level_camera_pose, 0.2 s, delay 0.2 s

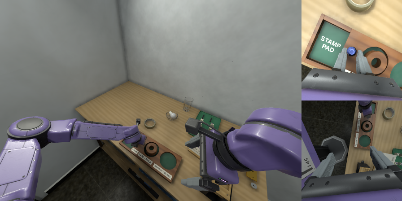R 112 333 136, -34 91 22, 31 -11 94, 94. L -63 623 379, 13 91 38, 94 0 -33, 28. Base. Head 6 38. Camera 674, 0 62 79, 100 0 0
R528583284466591522531489594094 L484656345513591538594500467028 B500500500 E500500

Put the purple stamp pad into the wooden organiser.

L482646339
